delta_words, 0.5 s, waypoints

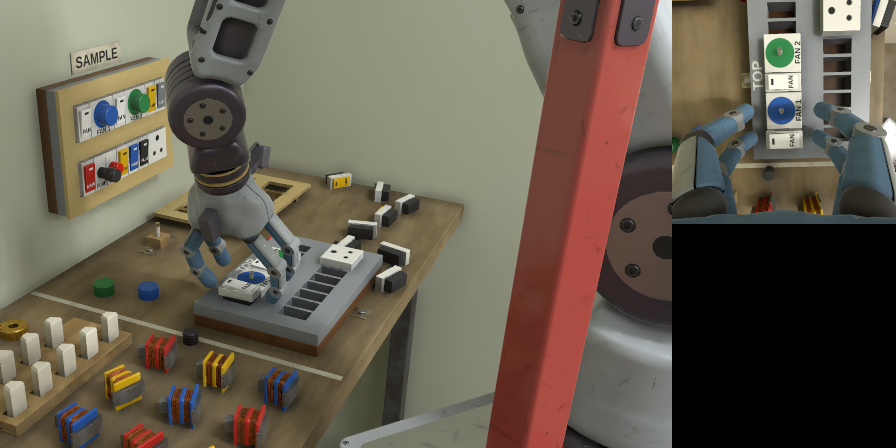R -85 429 817, 13 94 33, 93 0 -37, 66, tips 18 -41 146, 18 41 146, -18 41 147, -18 -41 147. Base. Camera 1265, 2 40 92, 100 -5 0

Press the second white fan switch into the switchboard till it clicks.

R right 1 up 16 near 1 tipleft 4 close 30t500516500i500484500m500484500r500516500 B500500500
